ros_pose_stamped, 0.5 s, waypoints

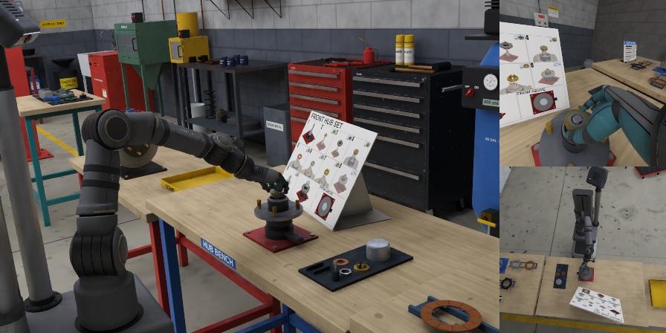R 579 129 140, 51 35 -79, 56 -83 0, 25, tips 13 13 105, 13 63 105, 5 38 53. Base. Camera -144 -1150 639, 43 86 -28, 88 -47 -7
pose: {position: {x: 0.5788, y: 0.1288, z: 0.1404}, orientation: {x: -0.904, y: -0.279, z: -0.311, w: 0.095}}
gripper: {position: 0.0252}
thumb: {thumb_x: 0.0130, thumb_y: 0.0126, thumb_z: 0.1047}
index: {index_x: 0.0127, index_y: 0.0633, index_z: 0.1053}
middle: {middle_x: 0.0052, middle_y: 0.0376, middle_z: 0.0531}
base: {forward: 0.0000, left: 0.0000, turn_left: 0.000}

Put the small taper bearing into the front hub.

pose: {position: {x: 0.5784, y: 0.1288, z: 0.1272}, orientation: {x: -0.904, y: -0.279, z: -0.311, w: 0.096}}
gripper: {position: 0.0098}
thumb: {thumb_x: 0.0130, thumb_y: 0.0237, thumb_z: 0.1027}
index: {index_x: 0.0139, index_y: 0.0517, index_z: 0.1033}
middle: {middle_x: 0.0053, middle_y: 0.0377, middle_z: 0.0530}
